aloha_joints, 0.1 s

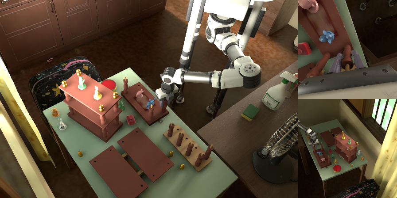R joints -36 99 106 128 -88 -72 -138, 575 -158 98, 0 0 -100, -73 68 0, 33. Torso joints 666. Base. Camera 1466 -3 1276, -59 -17 -79, -33 94 5
[-0.636, 1.728, 1.843, 2.242, -1.529, -1.259, -2.415, 0.30, 0.666, 0.000, 0.000, 0.000]

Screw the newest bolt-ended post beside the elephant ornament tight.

[-0.634, 1.733, 1.848, 2.242, -1.530, -1.253, -2.486, 0.00, 0.666, 0.000, 0.000, 0.000]
